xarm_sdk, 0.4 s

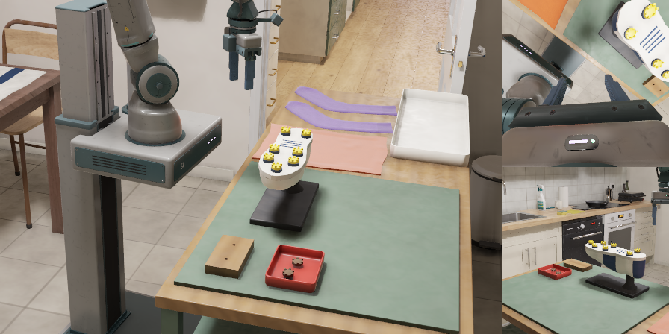R 329 -67 1153, 0 0 -100, 74 -67 0, 70. Base. Camera 940 -1707 1712, -30 86 -41, 94 35 4
arm.set_servo_cartesian([329.4, -66.7, 1152.7, 179.8, 0.0, 47.9])
arm.set_gripper_position(543)
base.move(0.0, 0.0, 0.0)

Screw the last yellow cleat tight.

finish()
